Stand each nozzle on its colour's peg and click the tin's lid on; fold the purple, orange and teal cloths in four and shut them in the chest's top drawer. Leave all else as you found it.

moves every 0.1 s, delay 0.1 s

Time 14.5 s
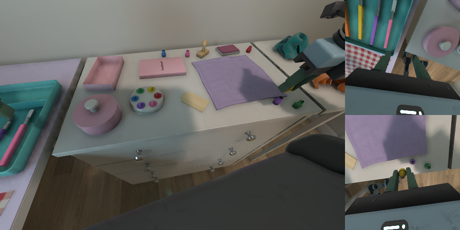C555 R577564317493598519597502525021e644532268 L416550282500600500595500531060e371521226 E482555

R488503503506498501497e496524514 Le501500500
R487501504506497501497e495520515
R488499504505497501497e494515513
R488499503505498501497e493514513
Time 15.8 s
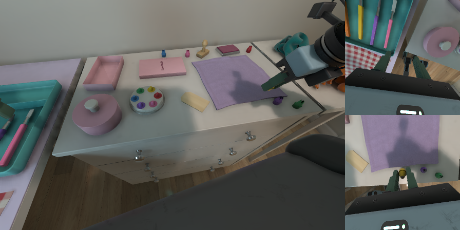C555 R567563320490594533595500531021e639545278 L417550282500600500595500531060e371521226 E482555

R484500502498500500497e480515528
R472501504496500500497e470516540
R464500505495500499497e462509545
R459499505495500498500e458501545
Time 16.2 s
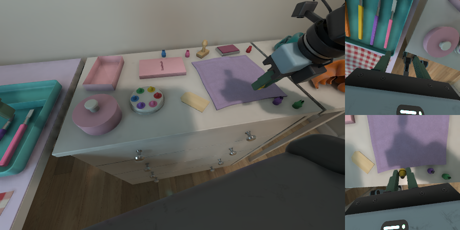C555 R557564321490596528595501532021e627551294 L416550282500600500595500531060e371521226 E482555

R458499505495500498500e461493538
R458500505495500499500e464489531
R458499505495500499497e465485527
R459499504495499499497e465483523
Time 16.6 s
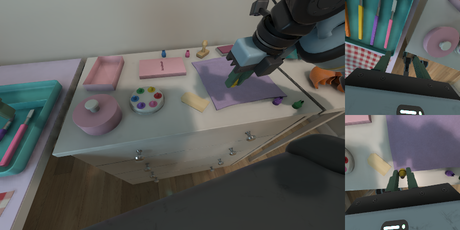C555 R541564323493597521595500531021e614548306 L416550282500600500595500531060e371521226 E482555

R458499504495499499497e466480520
R458499505495500499497e467477517
R458499505495500499497e465479515
R459499505494500499497e465478512
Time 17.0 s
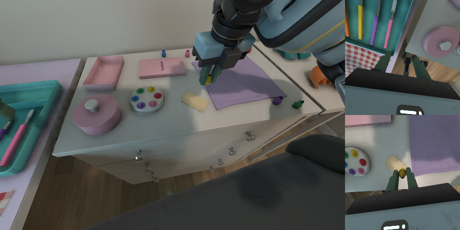C555 R520563325496599513595500532021e595537316 L417550282500600500595500531060e371521226 E482555

R458499505494500499497e465475509
R458499505495500499497e465473506
R458499505495499499497e463480505
R459501505495499499497e460488504
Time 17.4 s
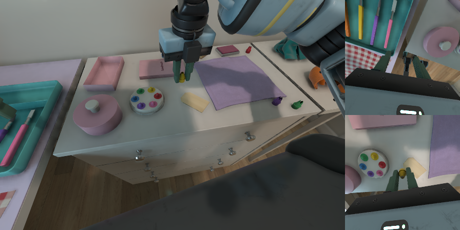C555 R502563327499600505595500532021e578527320 L416551282500600500595500531060e371521226 E482555

R459503504495500499497e459496503
R464506504497500500497e464503502
R470513503499500500497e471506501
R478513503500500500497e479505500
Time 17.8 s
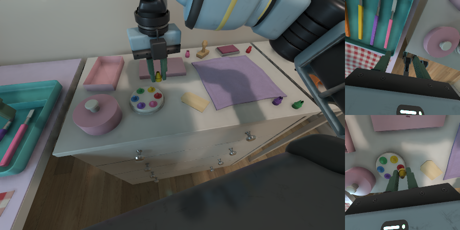C555 R487566328500600499595500532021e562527320 L417550282500600500595500531060e371521226 E482555

R484510502501500500497
R491507501500500501497
R497502501500500501497
R500500500500500500497
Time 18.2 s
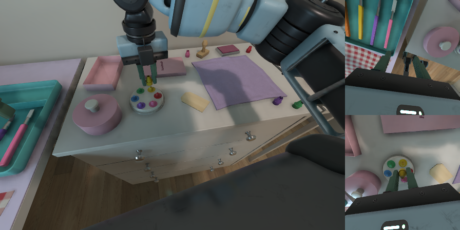C555 R482569329500600499595501532021e558528320 L417550282500600500595500531060e371521226 E482555

R500500500500500500497
R500500500500500500497
R500501501500500500497
R500503501501500500497
R500505502501500500497
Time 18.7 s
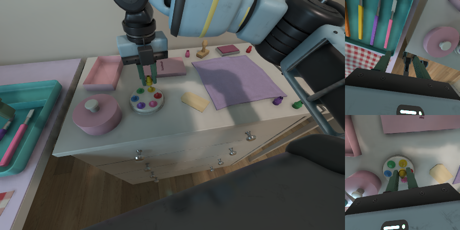C555 R482569329500600500595500532021e558529320 L416550282500600500595500531060e371521226 E482555

R501505503500500500497
R500505503500500500497
R500505503500500500497
R500505503500500500497
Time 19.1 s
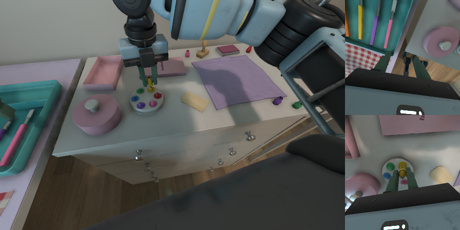C555 R482571330500600500595500532021e558530320 L416550282500600500595500531060e371521226 E482555

R500505503500500500497
R500505502500500500497
R500505501500500500497
R500506500500500500497
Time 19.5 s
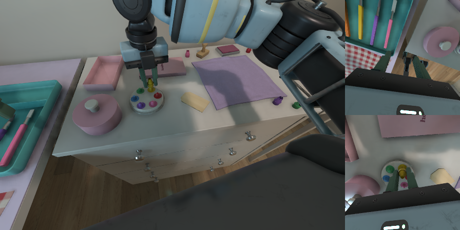C555 R482573331500600500595500532021e558531320 L416550282500600500595500531060e371521226 E482555

R500506500500500500497
R500506500500500500497
R500505500500500500497
R500505500500500500497
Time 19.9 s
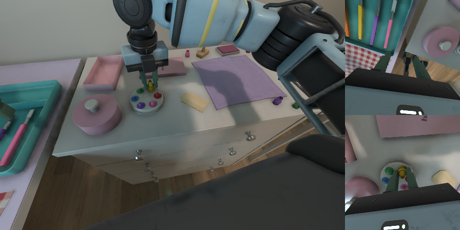C555 R482576331500600500595500532021e558532320 L416550282500600500595500531060e371521226 E482555

R500506500500500500497
R500505500500500500497
R500504500
R500500500
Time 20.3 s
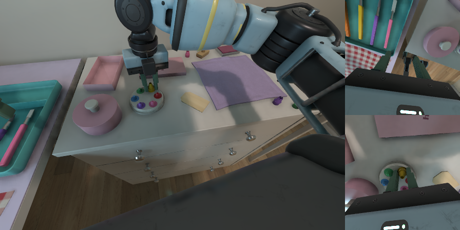C555 R482578331500600500595500532021e559533321 L416550282500600500595500531060e371521226 E482555

hold
R500500500500500500497
R500500500500500500497
R500500500500500500497
R500500500500500500497
R500500500500500500508
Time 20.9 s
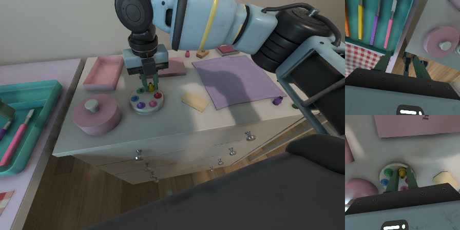C555 R482578331500600500595500532021e559533321 L416550282500600500595500531060e371521226 E482555

hold
hold
hold
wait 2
R500490500
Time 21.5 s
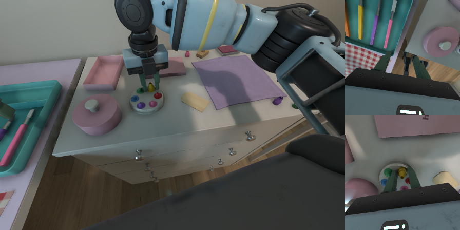C555 R482578331500600500595500532029e559533321 L416550282500600500595500531060e371521226 E482555

R500478500
R503469499
R507467498500500500509
R519476498e516484499
